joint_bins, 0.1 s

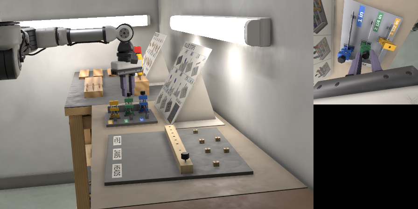R joints -93 96 89 99 84 91 54, 619 352 101, -1 0 -100, -88 -48 0, 22. Torso joints 621. Base. Camera 511 -1314 404, 12 97 -21, 99 -14 -5

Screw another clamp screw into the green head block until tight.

128 130 129 128 127 126 86 51 128 128 128 128
